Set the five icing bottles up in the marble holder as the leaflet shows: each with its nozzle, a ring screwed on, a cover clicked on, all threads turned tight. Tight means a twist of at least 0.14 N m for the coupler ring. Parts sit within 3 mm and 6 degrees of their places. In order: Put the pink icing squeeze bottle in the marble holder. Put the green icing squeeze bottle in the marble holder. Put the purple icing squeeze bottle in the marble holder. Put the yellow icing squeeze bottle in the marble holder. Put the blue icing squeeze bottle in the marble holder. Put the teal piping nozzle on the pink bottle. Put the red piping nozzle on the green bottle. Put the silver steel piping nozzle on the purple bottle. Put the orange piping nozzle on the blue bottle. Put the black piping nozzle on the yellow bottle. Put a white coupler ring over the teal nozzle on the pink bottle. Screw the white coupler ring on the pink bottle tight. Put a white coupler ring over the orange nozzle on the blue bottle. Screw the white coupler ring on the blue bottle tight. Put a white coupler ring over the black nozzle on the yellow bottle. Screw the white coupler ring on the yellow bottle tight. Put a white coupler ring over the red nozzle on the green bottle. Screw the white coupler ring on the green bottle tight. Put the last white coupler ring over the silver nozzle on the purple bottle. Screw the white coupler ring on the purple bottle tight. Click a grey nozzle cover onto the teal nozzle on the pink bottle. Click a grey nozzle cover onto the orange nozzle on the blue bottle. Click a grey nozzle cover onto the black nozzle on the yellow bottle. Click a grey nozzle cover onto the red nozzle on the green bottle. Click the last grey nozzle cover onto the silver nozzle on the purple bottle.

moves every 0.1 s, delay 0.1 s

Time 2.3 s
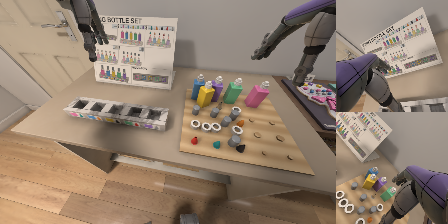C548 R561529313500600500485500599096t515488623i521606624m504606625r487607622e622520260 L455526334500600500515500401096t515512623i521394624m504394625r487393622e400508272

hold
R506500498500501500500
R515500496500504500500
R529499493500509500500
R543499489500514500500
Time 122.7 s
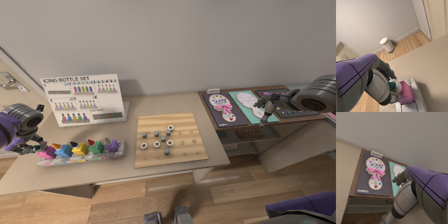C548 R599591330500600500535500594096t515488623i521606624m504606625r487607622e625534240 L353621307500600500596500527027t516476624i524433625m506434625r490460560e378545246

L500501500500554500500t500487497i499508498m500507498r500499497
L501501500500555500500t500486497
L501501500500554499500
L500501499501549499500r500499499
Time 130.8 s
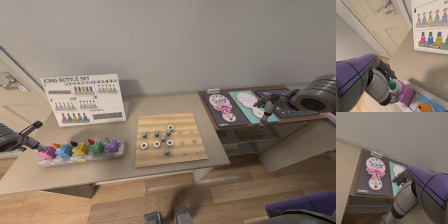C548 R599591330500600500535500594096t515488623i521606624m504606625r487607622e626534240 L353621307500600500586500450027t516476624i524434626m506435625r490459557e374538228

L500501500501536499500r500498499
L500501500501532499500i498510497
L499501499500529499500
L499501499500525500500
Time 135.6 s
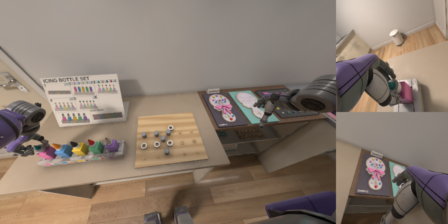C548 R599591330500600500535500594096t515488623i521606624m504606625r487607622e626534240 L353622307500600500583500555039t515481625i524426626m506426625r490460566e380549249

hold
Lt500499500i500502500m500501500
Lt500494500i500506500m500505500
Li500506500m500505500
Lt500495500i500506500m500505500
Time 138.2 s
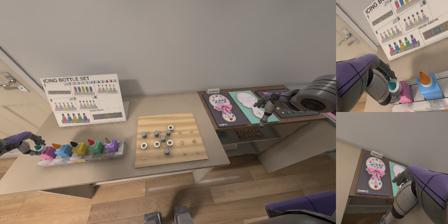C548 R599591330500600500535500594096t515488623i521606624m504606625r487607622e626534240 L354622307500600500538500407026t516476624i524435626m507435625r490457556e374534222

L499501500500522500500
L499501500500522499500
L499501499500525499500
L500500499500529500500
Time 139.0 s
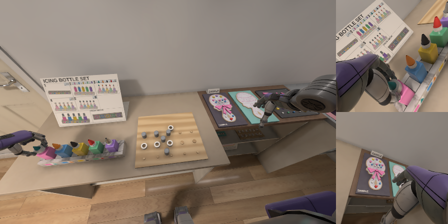C548 R599591330500600500535500594096t515488623i521606624m504606625r487607622e626534240 L353622307500600500461500408026t516476624i524435626m507435625r490457556e375540229

L500501500500545501500
L500501500499538501500
L500500499499523500500
Lt499485496i499510497
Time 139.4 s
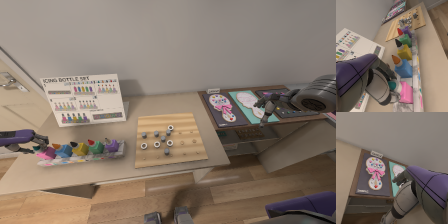C548 R599591330500600500535500594096t515488623i521606624m504606625r487607622e626534240 L354622307500600501417501445026t516477624i524435626m507435625r490457556e379549247

hold
L500500500499500501500
hold
hold
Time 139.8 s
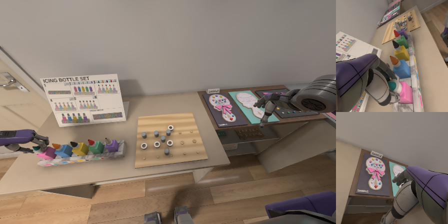C548 R599591330500600500535500594096t515488623i521606624m504606625r487607622e626534240 L354622307500600500415500447026t514477624i524435626m507435625r490457556e381550251

L499500500500499500500t501487497i499508498m499505498
L499500499500497500500t500495499i500503499m500502499
L499500499500490500500t500501500i500499500m500499500
L499500499499481500500t500501500i500499500
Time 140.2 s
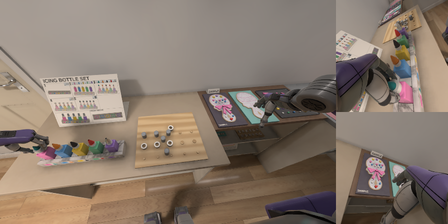C548 R599591330500600500535500594096t515488623i521606624m504606625r487607622e625534240 L353622307500600500417500445028t514477624i524435626m506435625r490457556e381550251

L499501500500466500500t500502500i500498500m500498500
L500500500500453500500t501502500i500498500m500498500
L501499499501452500500t501505500i499494500m500494500r500500501
L501499499501457500500t501503500i499492500m500493500r500501505
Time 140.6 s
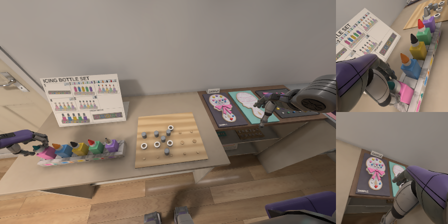C548 R599591330500600500535500594096t515488623i521606624m504606625r487607622e626534240 L353622307500600499455499411033t514479624i525432626m506431625r490457556e376544234

L500500499500462500500t500501500i499494500m500493500r500503506
L500500500501468500500t500499500i500498500m500498500r500503507
L501499501501475500500r500501505
L501500500501478500500t500499500r500500504
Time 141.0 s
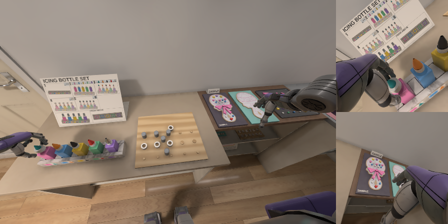C548 R599591330500600500535500594096t515488623i521606624m504606625r487607622e626534240 L353622307500600499504499400041t515481624i524425626m506425625r490460563e374536224

L501500501500478500500
L501500500500476500500
L500499501500474500500
L499499501501473500500
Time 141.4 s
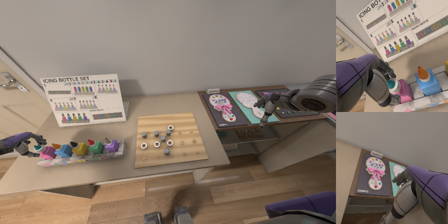C548 R599591330500600500535500594096t515488623i521606624m504606625r487607622e626534240 L354622307500600499536499407040t515481624i524426626m506426625r490460566e374535222

L500500501501472500500
L500500500500469500500
L500500500500459500500
L499500501500450500500e501514524
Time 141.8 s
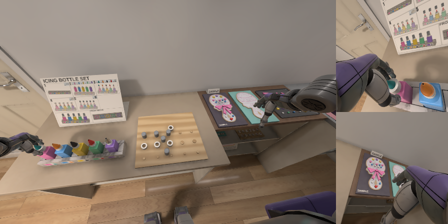C548 R599591330500600500535500594096t515488623i521606624m504606625r487607622e626534240 L353622307500600500571500430040t515481624i524426626m506426625r490460566e374536223

L500501501500445500500
L499499501499445501500
L500500500499444500500
L501500500499447500500e512519542
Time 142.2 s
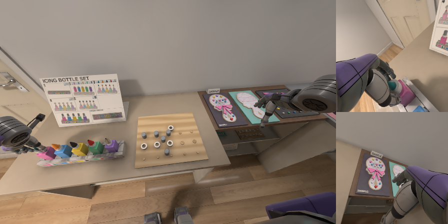C548 R599590330500600500535500594096t515488623i521606624m504606625r487607622e626534239 L353621307500600501600500500040t515481624i524426626m506426625r490460566e375542234

L501501500499456500500
L501500500499467500500
L501502499499481500500
hold
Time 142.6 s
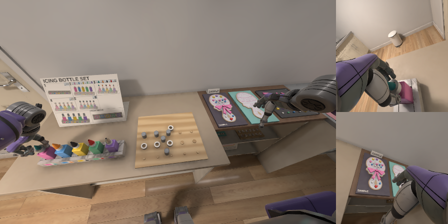C548 R599591330500600500535500594096t515488623i521606624m504606625r487607622e626534240 L353622307500600500584500554040t515481624i524426626m506426625r490460566e380549249

hold
hold
Lt500496500i500505500m500504500
Lt500495500i500507500m500505500
Li500507500m500505500
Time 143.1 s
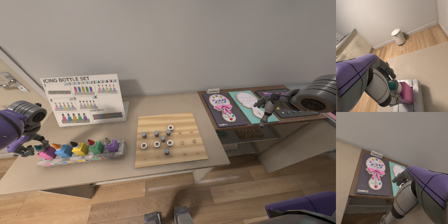C548 R599591330500600500535500594096t515488623i521606624m504606625r487607622e626534240 L353622307500600500583500556039t515480624i524427626m506426625r490460566e380550250

Lt500501500i500507500m500505500
Li500507500m500505500
L500500500i500502499m500505500
Lm500505500
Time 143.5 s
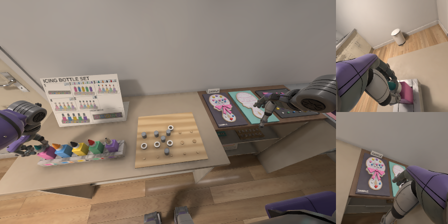C548 R599591330500600500535500594096t515488623i521606624m504606625r487607622e626534240 L353622307500600500583500556030t515479624i524434626m506433625r490460566e380550250

Lm500505500
Lt501495499i499504499m500501499
Lt501489498i499507499m500503498r500500498
Lt501484497i499509498m499505497r500500497
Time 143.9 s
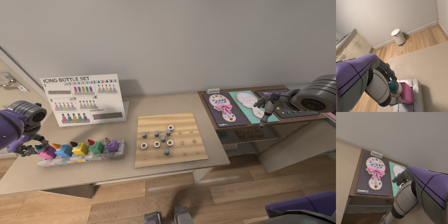C548 R599591330500600500535500594096t515488623i521606624m504606625r487607622e626534240 L353622307500600500583500556029t515480624i524435625m507436626r490460566e380550250

Lt501484497m499507497
L500500500500503500500i499509498r500500497
L500500500500513500500r500500497
L500500500500525500500
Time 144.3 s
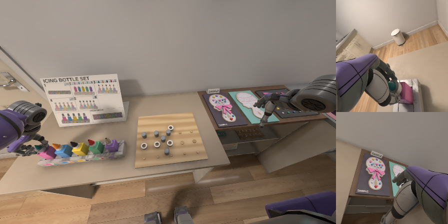C548 R599591330500600500535500594096t515488623i521606624m504606625r487607622e626534240 L353622307500600500584500554027t515478624i524436625m506436625r490460563e380550250

L500500500500539500500r500500497
L500501500500550500500
L500501499500554499500
L501500499500555499500r500499498
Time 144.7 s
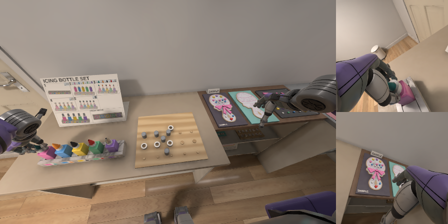C548 R599591330500600500535500594096t515488623i521606624m504606625r487607622e626534240 L353622307499600500600501507027t515478624i524436626m506436625r490460559e376545239

L501501499500556499500
L500501499500552500500
L500501499500543500500m500506498r500499499
L500501499500535499500
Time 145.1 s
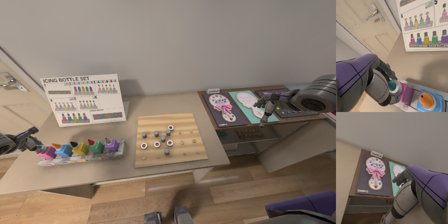C548 R599591330500600500535500594096t515488623i521606624m504606625r487607622e626534240 L353622307500600499576500435027t515478624i524436626m506436625r490459557e374537225

L500501499500532499500
L499501499501529499500r500499499
L499501499500525499500
L499501499500523500500
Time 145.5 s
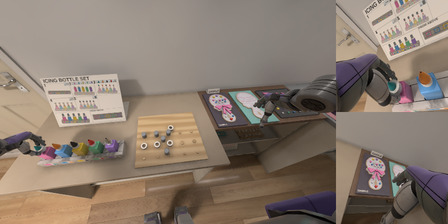C548 R599591330500600500535500594096t515488623i521606624m504606625r487607622e626534240 L354622307500600500538500407027t515478624i524436626m506436625r490458556e374535222

L499501499500522500500
L499501499500522500500
L499501499499526500500
L499501499499530500500
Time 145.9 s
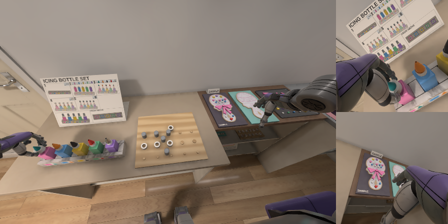C548 R599591330500600500535500594096t515488623i521606624m504606625r487607622e626534240 L353622307500600500507500400027t515478624i524436626m506436625r490457556e374536223

L500501500500533500500t500486497i498510497m500505498
L500501500500537500500
L499501499500545500500
L499501499499548500500
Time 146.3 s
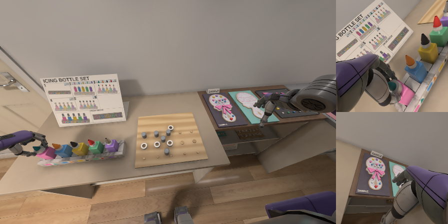C548 R599591330500600500535500594096t515488623i521606624m504606625r487607622e625534240 L353622307500600500461500408027t515478624i524436626m506436625r490457556e375541230

L499502500499543500500
L500501500499529500500
L500501499499515501500
hold
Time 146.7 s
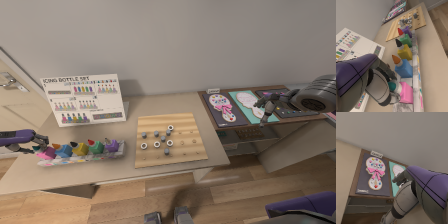C548 R599591330500600500535500594096t515488623i521606624m504606625r487607622e625534240 L353622307501600501417501444027t515478624i524436626m506436625r490457556e381551249

hold
hold
L499501500499499500500t500491498i499506498m500503499
L499501500499496500500t500499500i500501500m500501500
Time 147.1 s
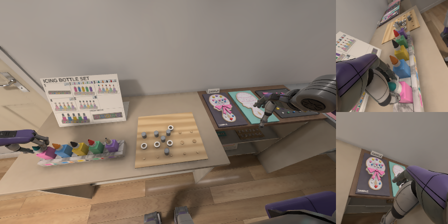C548 R599591330500600500535500594096t515488623i521606624m504606625r487607622e625534240 L353622307500600500415500447027t515478624i524436626m506436625r490457556e381551252

L499501500500490500500t500501500i500499500m500499500e492493481
L499501499500481500500t500501500i500498500m500498500
L499501499500467500500t501502500i500498500m500498500
L499499499501456500500t500503500i500498500m500498500
